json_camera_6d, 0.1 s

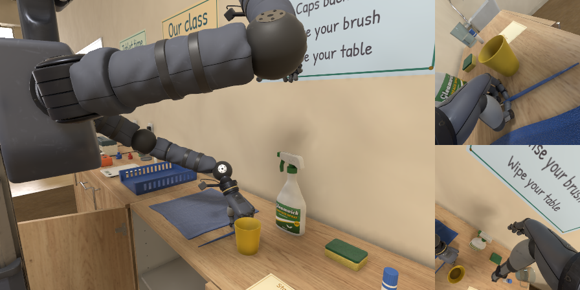R 158 -187 718, 2 98 21, 79 -14 60, 96, tips 15 -12 123, 21 106 124, 4 106 125, -13 107 122, -28 104 102. L 73 303 886, 2 98 20, -60 -15 78, 0, tips 18 -36 106, 19 -54 108, 6 -44 68, -10 -40 60, -21 -40 55. Camera 1283, -2 -98 -21
{"right": {"position": [0.158, -0.187, 0.718], "rotation": [-0.613, -0.151, 0.775, 0.790, -0.143, 0.597], "gripper": 0.096, "thumb": [0.015, -0.012, 0.123], "index": [0.021, 0.106, 0.124], "middle": [0.004, 0.106, 0.125], "ring": [-0.013, 0.107, 0.122], "little": [-0.028, 0.104, 0.102]}, "left": {"position": [0.073, 0.303, 0.886], "rotation": [-0.797, 0.140, -0.588, -0.604, -0.150, 0.783], "gripper": 0.000, "thumb": [0.018, -0.036, 0.106], "index": [0.019, -0.054, 0.108], "middle": [0.006, -0.044, 0.068], "ring": [-0.010, -0.040, 0.060], "little": [-0.021, -0.040, 0.055]}}

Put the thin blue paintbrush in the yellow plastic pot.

{"right": {"position": [0.158, -0.187, 0.718], "rotation": [-0.613, -0.151, 0.775, 0.790, -0.143, 0.597], "gripper": 0.096, "thumb": [0.015, -0.012, 0.123], "index": [0.021, 0.106, 0.124], "middle": [0.004, 0.106, 0.125], "ring": [-0.013, 0.107, 0.122], "little": [-0.028, 0.104, 0.102]}, "left": {"position": [0.071, 0.288, 0.886], "rotation": [-0.797, 0.141, -0.587, -0.603, -0.150, 0.783], "gripper": 0.000, "thumb": [0.018, -0.039, 0.104], "index": [0.020, -0.051, 0.106], "middle": [0.006, -0.044, 0.066], "ring": [-0.010, -0.041, 0.059], "little": [-0.021, -0.040, 0.053]}}
